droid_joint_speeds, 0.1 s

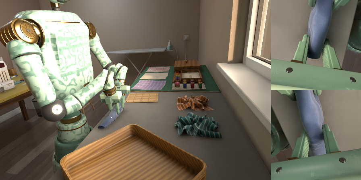R joints 22 10 -61 110 65 -122 20, 287 17 33, 3 17 -99, 100 -3 2, 27. L joints 13 32 -47 122 71 -102 -5, 289 91 34, 1 -34 -94, -100 4 -2, 26. Torso joints 369. Base. Camera 670 -792 454, -28 90 -33, 96 27 -8

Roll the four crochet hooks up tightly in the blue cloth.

[-0.03, 0.03, -0.15, 0.08, -0.39, 0.12, -0.01, 0.77, -0.14, 0.05, 0.05, 0.04, -0.35, 0.34, -0.25, 0.79, 0.000, 0.000, 0.000, 0.00]
